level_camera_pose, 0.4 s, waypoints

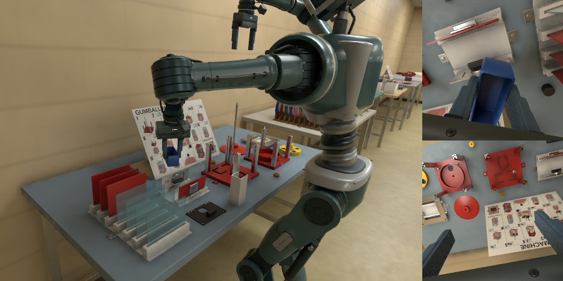R 129 1 1169, 0 100 0, -63 0 -77, 110. L -115 374 893, -3 99 11, -95 0 -32, 39. Base. Camera 1255, 2 33 94, 100 -6 0
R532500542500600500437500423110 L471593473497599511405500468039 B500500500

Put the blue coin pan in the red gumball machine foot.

L496585482501599510400501502001
